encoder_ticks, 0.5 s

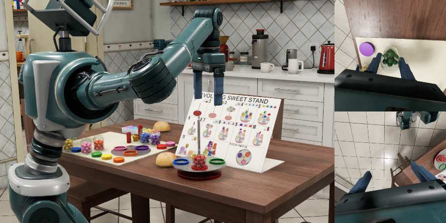R joints 129 76 -97 113 -68 115 -139, 339 -362 370, -1 0 -100, 0 100 0, 110. L joints 98 108 -118 65 96 -70 -117, 161 743 65, 0 1 -100, 95 30 0, 48. Torso joints 365. Base. Camera -233 -1522 575, 36 92 -18, 93 -37 -2
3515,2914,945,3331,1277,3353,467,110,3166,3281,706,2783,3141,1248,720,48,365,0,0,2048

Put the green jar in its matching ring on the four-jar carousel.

3517,2913,946,3329,1279,3356,467,110,3142,3259,812,2979,3067,1173,945,39,364,0,0,2048
